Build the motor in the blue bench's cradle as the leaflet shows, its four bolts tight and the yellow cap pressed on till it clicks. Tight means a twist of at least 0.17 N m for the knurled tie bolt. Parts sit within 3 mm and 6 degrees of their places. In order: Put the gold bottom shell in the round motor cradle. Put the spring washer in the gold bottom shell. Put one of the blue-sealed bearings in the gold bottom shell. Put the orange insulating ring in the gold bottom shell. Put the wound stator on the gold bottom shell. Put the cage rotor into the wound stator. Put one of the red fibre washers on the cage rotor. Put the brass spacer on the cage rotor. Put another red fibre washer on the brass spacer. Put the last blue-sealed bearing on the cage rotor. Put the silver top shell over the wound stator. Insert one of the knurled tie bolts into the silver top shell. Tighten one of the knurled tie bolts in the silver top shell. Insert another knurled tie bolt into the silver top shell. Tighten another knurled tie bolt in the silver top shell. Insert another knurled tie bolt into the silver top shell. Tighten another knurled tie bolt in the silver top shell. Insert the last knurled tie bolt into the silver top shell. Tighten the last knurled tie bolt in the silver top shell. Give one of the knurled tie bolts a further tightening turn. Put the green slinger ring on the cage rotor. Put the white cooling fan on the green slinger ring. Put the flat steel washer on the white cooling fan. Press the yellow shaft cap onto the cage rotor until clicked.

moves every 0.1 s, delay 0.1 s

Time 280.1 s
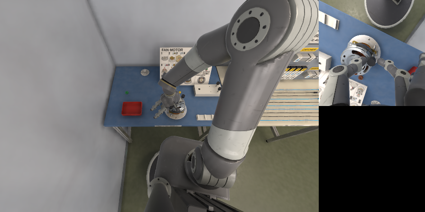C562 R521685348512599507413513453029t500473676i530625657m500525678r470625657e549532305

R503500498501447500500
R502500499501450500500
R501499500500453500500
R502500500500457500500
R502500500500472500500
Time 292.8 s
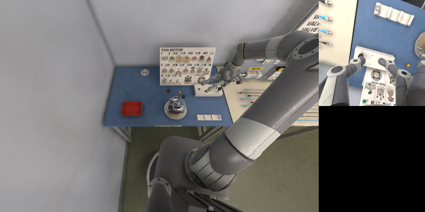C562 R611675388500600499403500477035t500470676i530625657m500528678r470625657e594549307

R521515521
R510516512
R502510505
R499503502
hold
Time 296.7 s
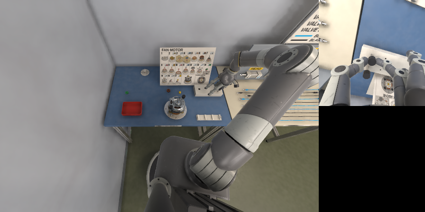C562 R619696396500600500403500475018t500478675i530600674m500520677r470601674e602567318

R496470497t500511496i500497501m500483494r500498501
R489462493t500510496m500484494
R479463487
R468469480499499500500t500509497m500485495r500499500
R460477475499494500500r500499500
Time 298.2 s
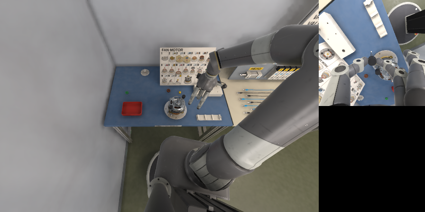C562 R566669362501600501451501413019t500478675i530595676m500521678r470595676e579532291

R457501474500491501500
R464501478500497501500
R474502483
R484502491
R494501496
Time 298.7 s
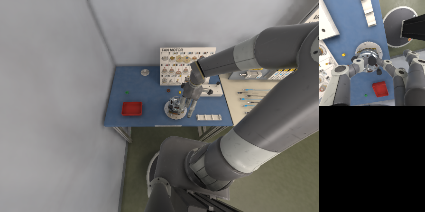C562 R545669349501600501467501406019t500478675i530595676m500521678r470595676e569527286

hold
hold
hold
hold
hold
hold
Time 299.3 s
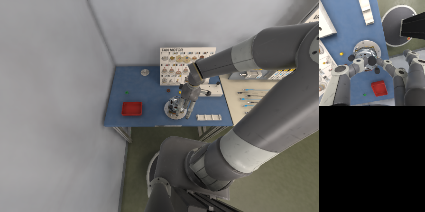C562 R544669348500600500467500406019t500478675i530595676m500521678r470595676e569527286

R500509500497500501500
R500517500495500502500
R500516501
R500511500499500500500
R499511498
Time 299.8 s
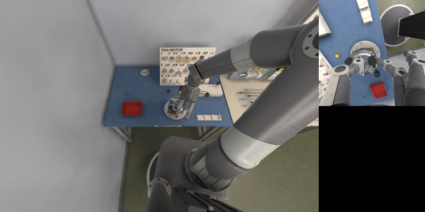C562 R543675348498600496467495406019t500478675i530595676m500521678r470595677e573530292

R500514499500500500500
R501514501
R500513500
R499509499
R500506499
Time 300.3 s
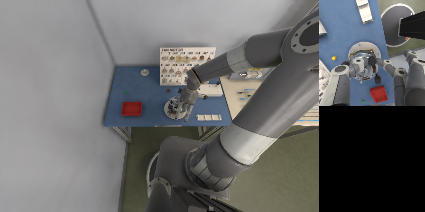C562 R543682348498600495467495406019t500478675i530595676m500521678r470595677e575534299

R501503500
hold
hold
R501501500501522499500t500507498m500488496
R500501500502544499500t500505499m500490497
R501500501496548505500t500504499m500491497
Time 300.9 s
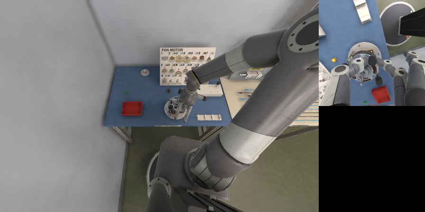C562 R543683348498600496455496411019t500479675i530595676m500521678r470595677e573534300

R503500502489544514500
R504501502489544517500m500493497
R502500500495549513500m500492497
R499499499499554506500t500503499i500501500r500501499
R498499498500557501500i500502499m500491497r500502499
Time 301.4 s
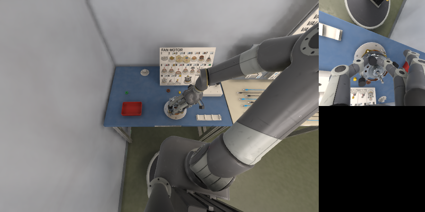C562 R543684348475597495405474480020t500479675i530595676m500522678r470595677e581536297

R498500499499553499500i500502499
R498500499499544499500i500502499m500493498r500502499
R498500500500537499500i500502499r500502499
R498500500500534499500m500494498
R498500500499530499500
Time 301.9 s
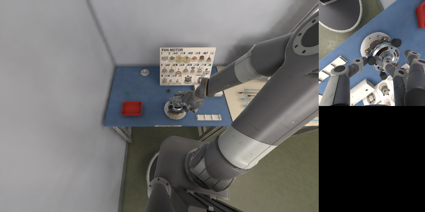C562 R544683348481597516427475564021t500476676i530597675m500520678r470597675e568529292

R498500501499526500500
R498500501499524500500
R498500501499524499500i500501499r500502499e476498500
R498500501499524499500
R498500501500524500500
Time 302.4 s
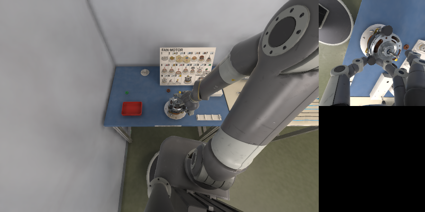C562 R544683347492597521468478592020t500476676i530598674m500520678r470598675e554526292

R498500502500524500500e475499501
R498500502499524499500e476500502
R498500502498525499500
R499501503495535501500
R499501503490546503500
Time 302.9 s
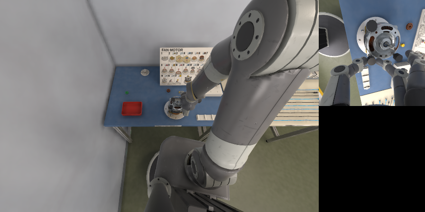C562 R544683347502598520514480597020t500476676i530599674m500520678r470600674e541526292

R501501504486546508500
R502501504484540513500
R503501503486540515500
R502501502493547510500
R500500500498554504500i500501500m500497499
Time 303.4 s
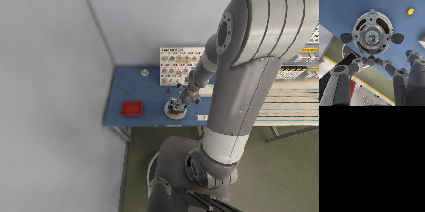C562 R544684347492600495582509557020t500475676i530599673m500519677r470600674e540530301

R499499499500556501500
R500499499500557501500
R500500499500557501500
R500500499501556501500
R499500499501552500500
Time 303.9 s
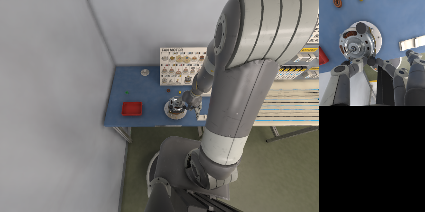C562 R544684347488599506589513456021t500476676i530600673m500520677r470600674e537529298

R499500499500546500500
R500500499500528500500
hold
R501500500500501500500
hold
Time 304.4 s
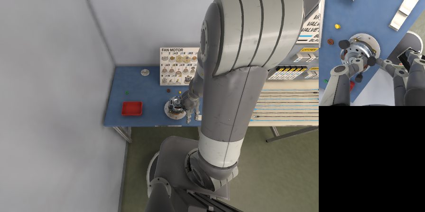C562 R544684347494599513542514411021t500476676i530600673m500520677r470600674e531528295

hold
Rt500505498m500497499
R501500500500495500500t500502500m500499500
R501500500500478500500t500499500m500501500
R502500501500460500500t500498500m500502500
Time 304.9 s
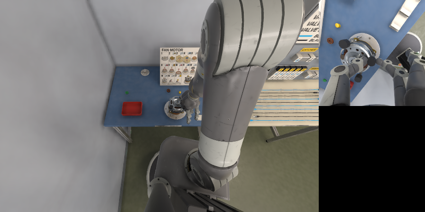C562 R544684347494599512545514412021t500476676i530600673m500520677r470600674e531528295

R502500501500450500500t500497500m500503500
R501500501500446500500m500502500
R500499502500445501500m500501500
R500499502500445501500i500506497r500506497
R500500502500446500500i500514492m500501500r500515491
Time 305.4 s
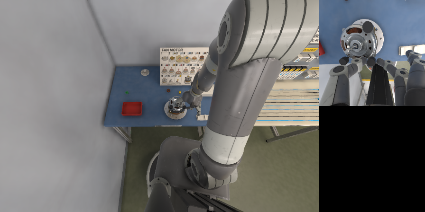C562 R544684348486599501599514493027t500473676i530600673m500523677r470600674e540529299

R499500502500446499500i500516490m500501501r500516490
R498500500504448493500i500515489m500502501r500515489
R498499499510451487500i500511491r500511491
R497498497515452487500
R498499497516452490500t500500499i500504497
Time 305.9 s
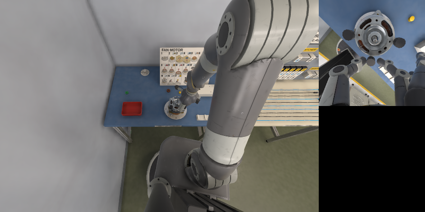C562 R544684348501600502560498580029t500472676i530621660m500525678r470621660e540529299

R500500498511458495500r500502498
R500500499505467499500i500501499
R501500500501471500500r500501499e516499498
R501500500500472500500i500501499
R500499500500471500500r500501500
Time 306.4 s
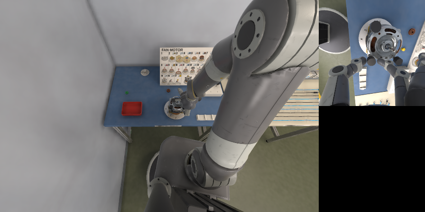C562 R543684347499599517493483598029t500472676i530624657m500525678r470624657e544526293

R501499501500471500500
R501500501500471501500
R500501500499469501500
R501500500499465500500
R501500500500461500500
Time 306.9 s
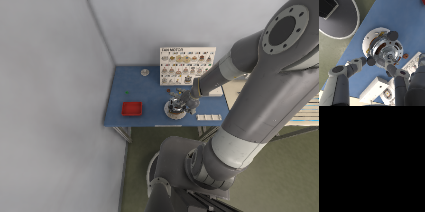C562 R543684347490599513439483577029t500472676i530625657m500525678r470625657e556527293

R501500501500456501500
R501500501500450501500
R500500501500447500500e525510509
R500501501500446500500
R499501501501452495500
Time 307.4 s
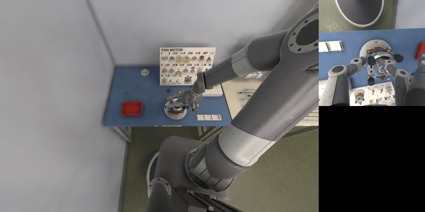C562 R543684347483599500401483498029t500472676i530625657m500525678r470625657e571531296

R498501500504463488500
R496500498507469484500
R496500497509466485500
R499500498510458489500
R501499498508453493500
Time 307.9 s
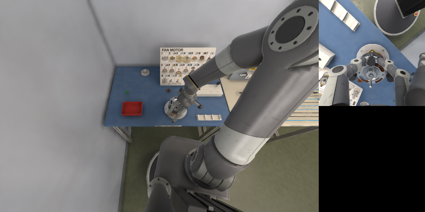C562 R543684347503600503423505436029t500472676i530625657m500525678r470625657e563530299

R501499498504453497500
R501500499501459499500
R501500500500476500500
hold
R499500499
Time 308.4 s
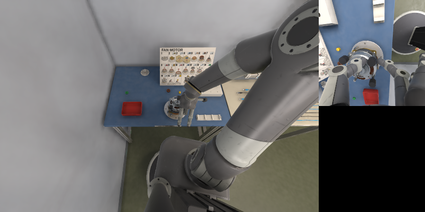C562 R543684347502599514489514402029t500472676i530625657m500525678r470625657e564529295

R500500499500500500500
R501500500
hold
Rt500504500m500495500
R500500500500501500500
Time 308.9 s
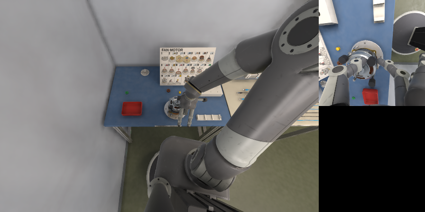C562 R543684347502599514489514402029t500472676i530625657m500525678r470625657e564529295

Rt500504500
R500500500500501500500t500501500i500499501m500498499
Rt500503499i500495505m500494498r500497503
R500500500500501500500i500493506m500493497r500493506
R500500500500502500500t500505499i500493506m500492498r500492507
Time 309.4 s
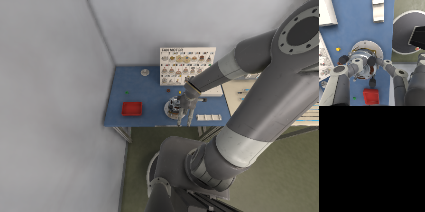C562 R543684347502599514487514402022t500475676i530623659m500521678r470623658e564529295

Ri500492506m500493498r500492506
R500500500500505500500i500492506r500493505
R499500500500521500500i500492506r500494504
R499500500500537500500i500492505r500493505
R499500501496546503500r500492505
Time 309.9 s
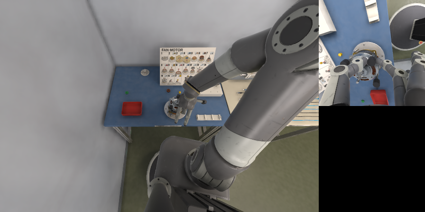C562 R543684347504599513472514405021t500476676i530612667m500520678r470613667e561529295

R500499502492551507500
R502499502490548512500i500495502
R503500502490542516500i500495503r500497502
R503500501493540517500
R502500500497546511500
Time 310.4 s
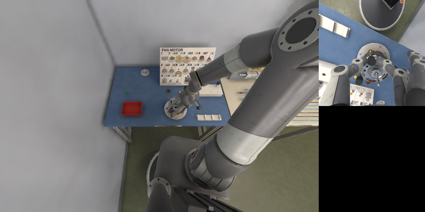C562 R543684348490599497406490469021t500476676i530602673m500520678r470604672e568532299

R500500499500553504500
R499500498501554501500
R499500498500552501500
R499500499500546501500
R499500499500540500500
